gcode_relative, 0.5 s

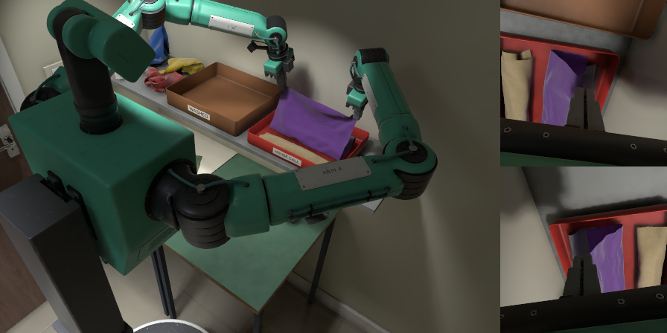R 736 -278 1325, 27 7 -96, -96 2 -27, 2. L 739 3 1324, 26 -6 -96, 97 2 26, 2. Base. Camera -263 -590 1960, 61 44 -66, 60 -80 3

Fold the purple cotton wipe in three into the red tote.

T1 G91 G1 X25.3 Y-0.6 Z-27.0 A0.0 B-4.4 C-0.4 S0.0
T2 G91 G1 X27.6 Y0.2 Z-28.1 A-0.3 B-4.9 C0.4 S0.0
